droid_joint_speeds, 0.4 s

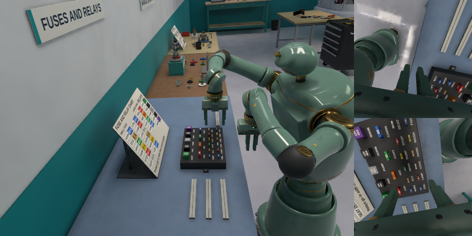R joints 131 16 -97 95 -99 107 -38, 478 -26 182, 1 0 -100, -98 17 -1, 66. L joints 114 43 -76 132 152 -124 35, 369 150 153, 1 -1 -100, 99 -17 1, 15. Torso joints 213. Base. Camera 678 962 765, -3 -88 -48, -99 8 -8

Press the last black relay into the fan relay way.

[-0.03, 0.01, 0.01, 0.08, -0.02, -0.04, 0.09, 0.40, 0.00, 0.00, 0.00, 0.00, 0.00, 0.00, 0.00, 0.86, 0.000, 0.000, 0.000, 0.000]
